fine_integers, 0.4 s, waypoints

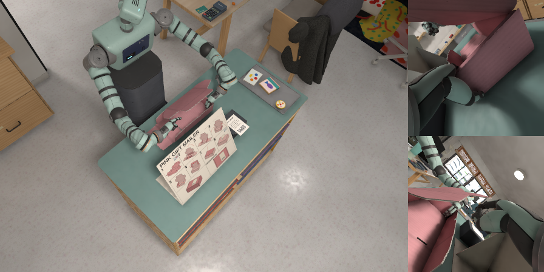R 636 -166 960, 8 61 -79, 2 79 61, 0, tips 27 66 80, 24 92 102, 4 34 54. L 610 118 835, -4 -15 -99, -1 99 -15, 4, tips 13 -36 103, 18 -52 104, 4 -53 104. Base. Camera 1184 -609 2239, -29 36 -89, 71 70 5
63626,-16575,95977,730,29038,9909,0,2748,6560,7973,2430,9223,10211,431,3412,5394,61039,11802,83486,34,-30927,2318,374,1300,-3610,10282,1762,-5196,10436,419,-5294,10360,0,0,0

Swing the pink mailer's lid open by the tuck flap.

60554,-12581,99024,442,29294,9803,0,2745,6552,7971,2422,9270,10170,435,3347,5420,61016,11824,83215,27,-30877,2321,25,1683,-6026,8931,1707,-3677,9793,385,-4825,10179,-3,0,2
